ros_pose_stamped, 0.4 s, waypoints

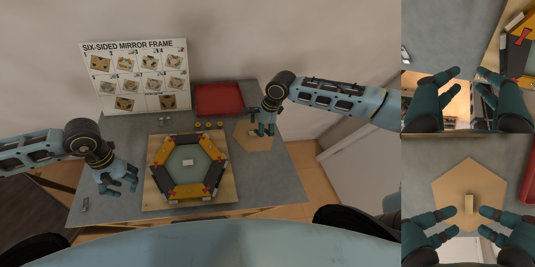R 456 -278 54, 0 1 -100, 100 0 0, 30, tips 18 -23 109, 19 23 109, -19 23 109, -19 -23 109. L 259 216 82, -26 -6 -96, 23 -97 -1, 27, tips 19 22 131, 19 -21 131, -19 -21 131, -19 22 131. Base. Head -5 58. Camera 120 -17 587, 53 -4 -85, -9 -100 -1
right_pose: {position: {x: 0.4559, y: -0.2782, z: 0.0543}, orientation: {x: -0.708, y: -0.707, z: -0.003, w: 0.003}}
right_gripper: {position: 0.0303}
right_thumb: {thumb_x: 0.0185, thumb_y: -0.0234, thumb_z: 0.1088}
right_index: {index_x: 0.0186, index_y: 0.0231, index_z: 0.1086}
right_middle: {middle_x: -0.0186, middle_y: 0.0234, middle_z: 0.1092}
right_ring: {ring_x: -0.0186, ring_y: -0.0227, ring_z: 0.1091}
left_pose: {position: {x: 0.2594, y: 0.2157, z: 0.0823}, orientation: {x: 0.984, y: 0.114, z: -0.136, w: 0.013}}
left_gripper: {position: 0.0269}
left_thumb: {thumb_x: 0.0186, thumb_y: 0.0217, thumb_z: 0.1311}
left_index: {index_x: 0.0186, index_y: -0.0213, index_z: 0.1312}
left_middle: {middle_x: -0.0186, middle_y: -0.0214, middle_z: 0.1311}
left_ring: {ring_x: -0.0186, ring_y: 0.0217, ring_z: 0.1311}
base: {forward: 0.0000, left: 0.0000, turn_left: 0.000}
head: {pan: -0.089, tilt: 1.012}

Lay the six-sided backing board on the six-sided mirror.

right_pose: {position: {x: 0.4574, y: -0.2689, z: 0.0566}, orientation: {x: -0.707, y: -0.707, z: 0.001, w: 0.000}}
right_gripper: {position: 0.0308}
right_thumb: {thumb_x: 0.0185, thumb_y: -0.0237, thumb_z: 0.1087}
right_index: {index_x: 0.0186, index_y: 0.0233, index_z: 0.1087}
right_middle: {middle_x: -0.0186, middle_y: 0.0233, middle_z: 0.1094}
right_ring: {ring_x: -0.0186, ring_y: -0.0235, ring_z: 0.1092}
left_pose: {position: {x: 0.2607, y: 0.2251, z: 0.0795}, orientation: {x: 0.984, y: 0.114, z: -0.137, w: 0.017}}
left_thumb: {thumb_x: 0.0186, thumb_y: 0.0218, thumb_z: 0.1311}
left_index: {index_x: 0.0186, index_y: -0.0214, index_z: 0.1312}
left_middle: {middle_x: -0.0186, middle_y: -0.0212, middle_z: 0.1310}
left_ring: {ring_x: -0.0186, ring_y: 0.0218, ring_z: 0.1310}
base: {forward: 0.0004, left: -0.0062, turn_left: 0.002}
